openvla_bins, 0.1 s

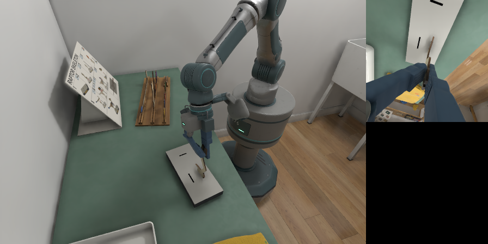R 69 103 658, 11 91 40, 90 -26 35, 3. Camera 649, 0 -75 -66

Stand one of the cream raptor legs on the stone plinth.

129 128 128 129 128 128 0
